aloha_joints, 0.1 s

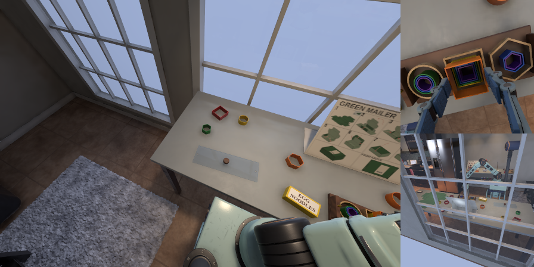R joints 57 43 -3 92 3 45 -61, 308 -461 97, 0 1 -100, -1 -100 -1, 65. Torso joints 385. Base. Camera -15 165 710, 52 24 -82, 41 -91 0
[0.988, 0.747, -0.057, 1.612, 0.058, 0.791, -1.060, 0.47, 0.385, 0.000, 0.000, 0.000]

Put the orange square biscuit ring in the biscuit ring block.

[0.985, 0.750, -0.060, 1.612, 0.060, 0.787, -1.051, 0.40, 0.385, 0.000, 0.000, 0.000]
